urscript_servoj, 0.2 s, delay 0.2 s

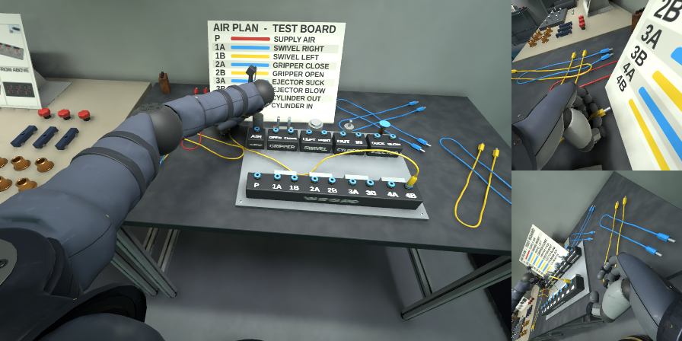R joints 39 55 -30 59 130 -73 19, 581 -363 103, -14 98 -13, 91 8 -40, 13, tips 17 27 107, 18 67 107, 6 43 75, -10 40 66, -21 39 59. L joints 73 26 -84 44 42 -95 148, 678 411 -14, 32 18 -93, 50 -87 0, 0, tips 18 -35 105, 18 -57 107, 6 -44 65, -10 -41 58, -22 -40 53. Torso joints 679. Base. Head 26 49. Camera 121 34 526, 59 29 -75, 44 -90 0
servoj([0.6790, 0.9674, -0.5204, 1.0264, 2.2723, -1.2804, 0.3254]) # right
rq_move(221) # right
set_thumb([0.017, 0.027, 0.107]) # right
set_index([0.018, 0.067, 0.107]) # right
set_middle([0.006, 0.043, 0.075]) # right
set_ring([-0.010, 0.040, 0.066]) # right
set_little([-0.021, 0.039, 0.059]) # right
servoj([1.2762, 0.4609, -1.4743, 0.7731, 0.7391, -1.6566, 2.5842]) # left
rq_move(254) # left
set_thumb([0.018, -0.035, 0.105]) # left
set_index([0.018, -0.057, 0.107]) # left
set_middle([0.006, -0.044, 0.065]) # left
set_ring([-0.010, -0.041, 0.058]) # left
set_little([-0.022, -0.040, 0.053]) # left
set_torso([0.679])
set_base([0.000, 0.000, 0.0000])
set_head([0.4518, 0.8516])

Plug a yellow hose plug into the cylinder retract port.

set_little([-0.021, 0.039, 0.060]) # right
servoj([1.3141, 0.4847, -1.4566, 0.8337, 0.7387, -1.7207, 2.5751]) # left
rq_move(255) # left
set_thumb([0.019, -0.040, 0.102]) # left
set_index([0.020, -0.051, 0.104]) # left
set_middle([0.007, -0.045, 0.063]) # left
set_ring([-0.010, -0.042, 0.056]) # left
set_little([-0.022, -0.042, 0.050]) # left
set_base([0.000, 0.000, -0.0004])
